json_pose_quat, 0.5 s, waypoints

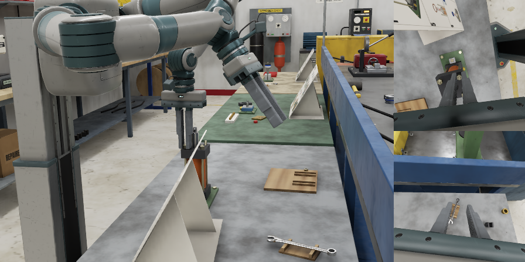R 654 -342 332, 57 -10 -82, -18 -98 0, 38. L 369 -53 187, 0 0 -100, -99 14 0, 12. Base. Camera 676 -1420 561, -19 95 -23, 98 19 -3
{"right": {"position": [0.654, -0.342, 0.332], "rotation": [0.028, 0.950, -0.084, 0.301], "gripper": 0.038}, "left": {"position": [0.369, -0.053, 0.187], "rotation": [0.002, 0.656, -0.754, 0.001], "gripper": 0.012}, "base": [0.000, 0.000, 0.000]}

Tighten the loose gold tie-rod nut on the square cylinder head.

{"left": {"position": [0.369, -0.052, 0.189], "rotation": [0.002, 0.129, -0.992, -0.001], "gripper": 0.000}}
